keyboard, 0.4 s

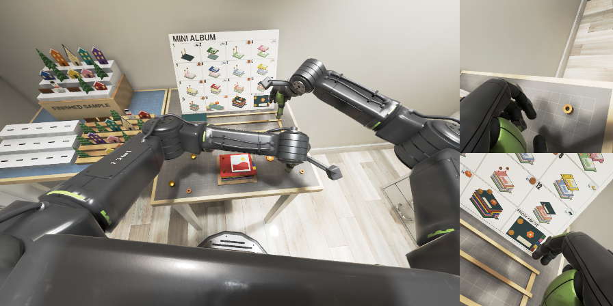R 179 453 508, 0 100 -1, -9 1 100, 74, tips 15 2 125, 24 91 126, 6 91 125, -10 40 66, -21 39 60. L 211 499 283, 0 100 -1, -63 -1 -78, 12, tips 18 -28 106, 18 -66 108, 6 -43 74, -10 -40 66, -21 -39 60. Base. Head 5 57. Camera 546, 0 84 55, 100 0 0

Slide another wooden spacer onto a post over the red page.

L> d38 f23 s12 e1 x1
